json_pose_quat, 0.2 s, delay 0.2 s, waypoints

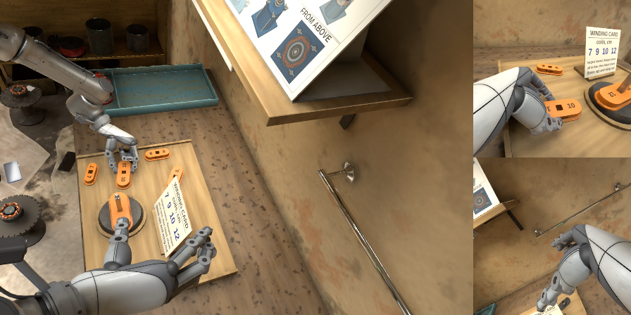R 516 -186 1249, 68 57 -45, 65 -76 2, 104, tips 9 -10 133, 25 112 135, 7 113 135, -11 113 131. L 630 232 836, -33 -58 -74, -87 50 0, 18, tips 15 -27 134, 17 -75 135, 7 -47 77, -11 -43 68. Camera 409 -359 1674, 51 39 -76, 75 -64 18
{"right": {"position": [0.516, -0.186, 1.249], "rotation": [0.174, -0.798, -0.300, -0.493], "gripper": 0.104, "thumb": [0.009, -0.010, 0.133], "index": [0.025, 0.112, 0.135], "middle": [0.007, 0.113, 0.135], "ring": [-0.011, 0.113, 0.131]}, "left": {"position": [0.630, 0.232, 0.836], "rotation": [0.310, 0.468, -0.808, 0.178], "gripper": 0.018, "thumb": [0.015, -0.027, 0.134], "index": [0.017, -0.075, 0.135], "middle": [0.007, -0.047, 0.077], "ring": [-0.011, -0.043, 0.068]}}

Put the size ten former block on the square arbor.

{"right": {"rotation": [0.174, -0.798, -0.300, -0.494]}, "left": {"position": [0.623, 0.222, 0.880], "rotation": [0.313, 0.469, -0.806, 0.180], "gripper": 0.004, "thumb": [0.017, -0.054, 0.126], "index": [0.020, -0.049, 0.127], "middle": [0.007, -0.047, 0.072], "ring": [-0.011, -0.044, 0.063]}}
